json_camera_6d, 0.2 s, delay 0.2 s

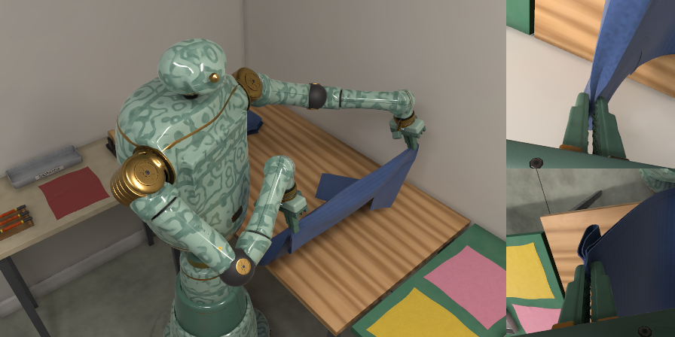R 120 176 1305, 23 83 51, -63 -27 72, 4. L 578 -82 1606, 41 68 61, -64 -26 73, 6. Base. Camera 1245, -2 -77 -64
{"right": {"position": [0.120, 0.176, 1.305], "rotation": [-0.738, 0.490, -0.464, -0.634, -0.269, 0.725], "gripper": 0.004}, "left": {"position": [0.578, -0.082, 1.606], "rotation": [-0.653, 0.684, -0.327, -0.637, -0.261, 0.726], "gripper": 0.006}, "base": [0.000, 0.000, 0.000]}

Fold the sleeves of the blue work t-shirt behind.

{"right": {"position": [0.131, 0.180, 1.235], "rotation": [-0.704, 0.508, -0.496, -0.634, -0.134, 0.761], "gripper": 0.001}, "left": {"position": [0.570, -0.091, 1.553], "rotation": [-0.599, 0.703, -0.384, -0.634, -0.124, 0.763], "gripper": 0.007}, "base": [0.000, 0.000, 0.000]}
